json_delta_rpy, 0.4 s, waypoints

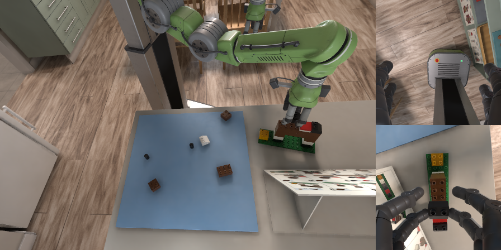R 600 -296 1018, -1 0 -100, -12 99 0, 40, tips 19 -28 147, 18 28 147, -18 21 146, -18 -21 146. L 370 118 987, 0 0 -100, 0 -100 0, 126, tips 18 74 147, 18 -74 147, -18 -74 147, -18 74 147. Base. Camera 526 -744 1565, -33 46 -83, 90 42 -13

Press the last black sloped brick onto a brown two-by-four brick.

{"right": {"position": {"x": 1.0, "y": 0.6, "z": -3.6}, "rotation": {"roll": 0.1, "pitch": 0.0, "yaw": 0.2}, "thumb": {"thumb_x": 0.0, "thumb_y": -0.4, "thumb_z": -0.4}, "index": {"index_x": 0.0, "index_y": 0.3, "index_z": 0.1}, "middle": {"middle_x": 0.0, "middle_y": -16.7, "middle_z": -6.0}, "ring": {"ring_x": 0.0, "ring_y": 16.8, "ring_z": -5.9}}, "left": {"position": {"x": 0.1, "y": 0.2, "z": 0.0}}, "base": {"forward": 0.6, "left": 0.3, "turn_left": 0.0}}
